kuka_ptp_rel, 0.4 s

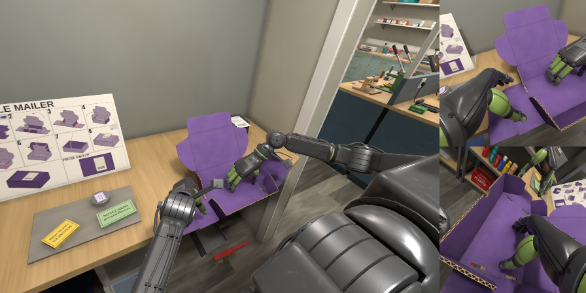R joints 55 16 -67 79 78 -64 -45, 470 46 876, 6 2 -100, -7 100 1, 86, tips 15 -5 124, 21 96 125, 4 96 125, -13 97 122, -28 98 106. L joints -9 57 -6 125 44 -45 49, 424 248 930, 17 -46 -87, -99 -8 -15, 87, tips 15 3 125, 20 -96 127, 4 -100 125, -13 -101 122, -28 -101 104. Torso joints 472. Base. Camera 8 404 1454, 73 -37 -58, -39 -91 10

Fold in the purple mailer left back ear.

R: PTP_REL {A1 0.02, A2 0.06, A3 0.03, A4 0.08, A5 0.03, A6 -0.03, A7 0.03}
R: GRIP(83.5)
L: PTP_REL {A1 -11.91, A2 10.02, A3 5.35, A4 -1.10, A5 21.29, A6 23.11, A7 -9.46}
L: GRIP(90.7)
L: SET_thumb({thumb_x 0.0, thumb_y 3.0, thumb_z -0.8})
L: SET_index({index_x 0.9, index_y -0.3, index_z 0.1})
L: SET_middle({middle_x 0.0, middle_y -1.3, middle_z 0.0})
